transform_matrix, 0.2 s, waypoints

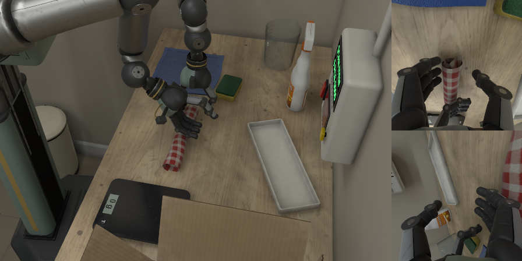R 551 -129 88, 81 -15 -57, -56 10 -82, 67, tips 0 -40 145, 23 46 146, 0 45 146, -23 44 146. L 516 -19 36, -2 -15 -99, 98 -18 0, 61, tips 0 40 145, 23 -39 147, 0 -39 146, -23 -39 146. Base. Camera 585 -1013 966, -5 69 -72, 100 7 0
right matrix: -0.179 -0.562 0.807 0.551 -0.984 0.104 -0.145 -0.129 -0.002 -0.820 -0.572 0.088; gripper: 0.067; thumb: 0.000 -0.040 0.145; index: 0.023 0.046 0.146; middle: 0.000 0.045 0.146; ring: -0.023 0.044 0.146
left matrix: 0.175 0.984 -0.024 0.516 0.972 -0.177 -0.154 -0.019 -0.156 0.003 -0.988 0.036; gripper: 0.061; thumb: 0.000 0.040 0.145; index: 0.023 -0.039 0.147; middle: 0.000 -0.039 0.146; ring: -0.023 -0.039 0.146
base: 0.000 0.000 0.000

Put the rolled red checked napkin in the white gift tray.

right matrix: -0.180 -0.662 0.727 0.540 -0.984 0.123 -0.132 -0.128 -0.002 -0.739 -0.673 0.097; gripper: 0.065; thumb: 0.000 -0.042 0.145; index: 0.023 0.041 0.146; middle: 0.000 0.041 0.146; ring: -0.023 0.041 0.146
left matrix: 0.176 0.984 -0.021 0.515 0.972 -0.177 -0.154 -0.020 -0.156 0.006 -0.988 0.029; gripper: 0.062; index: 0.023 -0.038 0.147; middle: 0.000 -0.038 0.146; ring: -0.023 -0.038 0.146
